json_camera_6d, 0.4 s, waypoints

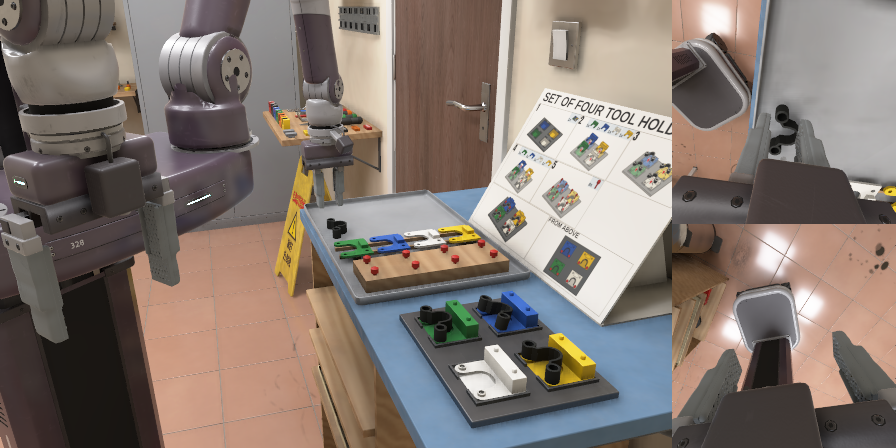R -182 56 463, 4 93 37, -59 32 -74, 94. L -13 -49 1163, 5 93 36, 97 -13 20, 28. Base. Camera 444, -4 -93 -37
{"right": {"position": [-0.182, 0.056, 0.463], "rotation": [0.808, 0.186, -0.559, -0.588, 0.319, -0.743], "gripper": 0.094}, "left": {"position": [-0.013, -0.049, 1.163], "rotation": [-0.233, -0.337, 0.912, 0.971, -0.131, 0.200], "gripper": 0.028}, "base": [0.000, 0.000, 0.000]}

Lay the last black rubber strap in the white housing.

{"right": {"position": [-0.181, 0.056, 0.462], "rotation": [0.808, 0.186, -0.559, -0.588, 0.318, -0.744], "gripper": 0.094}, "left": {"position": [-0.014, -0.042, 1.167], "rotation": [-0.234, -0.344, 0.909, 0.971, -0.130, 0.201], "gripper": 0.028}, "base": [0.000, 0.000, 0.000]}
